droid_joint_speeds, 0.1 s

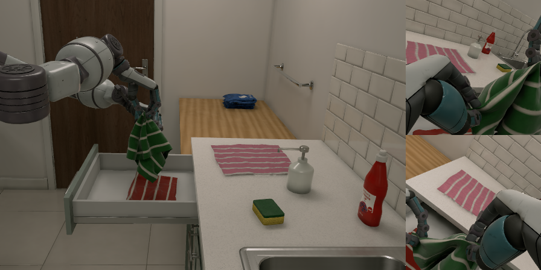R joints 104 41 -82 111 52 -83 72, 738 -76 1119, 3 0 -100, 100 -2 3, 0, tips 22 49 151, 30 69 154, 6 71 153. L joints 68 45 -59 96 93 -29 26, 757 30 1002, -12 -81 -58, -96 24 -14, 1, tips 22 -49 152, 30 -69 154, 6 -72 154. Torso joints 509. Base. Camera 635 -1398 1503, 22 92 -33, 97 -22 5

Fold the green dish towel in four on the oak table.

[0.00, -0.03, 0.00, -0.02, 0.00, -0.01, 0.01, 1.00, 0.000, 0.000, 0.000, 0.000, 0.000, 0.000, 0.000, 0.000, 0.000, -0.39, -0.22, 0.30, -0.20, 0.89, 0.13, -0.80, 1.00, 0.000, 0.000, 0.000, 0.000, 0.000, 0.000, 0.000, 0.000, 0.000, 0.001, 0.000, 0.000, 0.00]
